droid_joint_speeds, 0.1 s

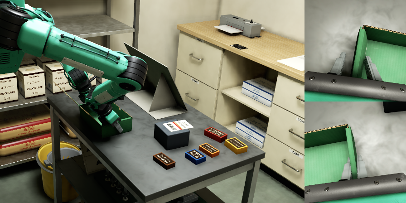R joints 69 27 -122 100 -161 62 111, 544 -117 867, 55 0 -83, -1 -100 -1, 9. L joints 64 28 -112 99 -153 63 99, 548 104 871, 47 0 -88, 1 -100 0, 45. Torso joints 842. Base. Camera -281 -1531 1763, 52 74 -42, 83 -55 6

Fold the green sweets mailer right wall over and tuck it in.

[0.00, 0.00, 0.00, -0.01, 0.00, 0.00, 0.00, 1.00, -0.09, -0.03, -0.05, 0.00, -0.47, 0.16, 0.23, 0.59, 0.001, 0.000, 0.000, 0.00]
